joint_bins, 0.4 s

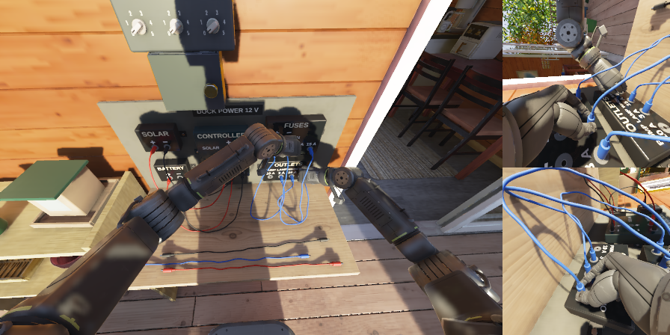R joints 27 41 -30 86 70 -43 -86, 610 -242 93, 67 -10 -74, 15 99 0, 5, tips 11 26 105, 14 49 106, 5 37 53, -8 37 47, -18 35 42. L joints 60 1 -60 77 42 -54 -47, 607 -154 235, 69 -5 -72, 8 100 0, 4, tips 12 -28 104, 13 -52 106, 6 -38 52, -9 -36 47, -19 -35 43. Torso joints 687. Base. Camera 135 -6 654, 70 -4 -72, -6 -100 0

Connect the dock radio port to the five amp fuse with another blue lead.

107 135 140 170 66 122 205 48 129 123 127 127 135 127 128 127 131 128 127 131 128 127 129 115 151 127 200 111 93 162 39 128 132 128 128 123 127 128 128 131 128 128 131 128 128 129 128 128 128 128
